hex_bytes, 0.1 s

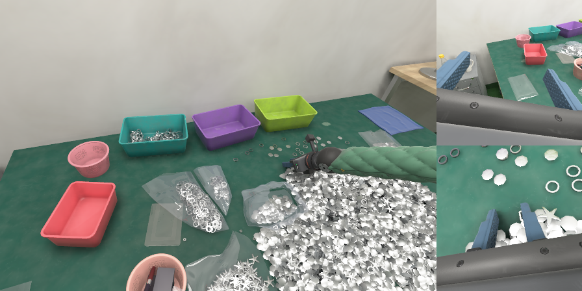R 324 685 683, -35 71 62, 87 0 50, 34. L -527 343 -176, -4 13 99, 96 29 0, 110. Camera 1453, 3 66 75, 100 -4 0

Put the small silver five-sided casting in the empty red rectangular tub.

81F7FE8208128067FFAFB800800800800800800000
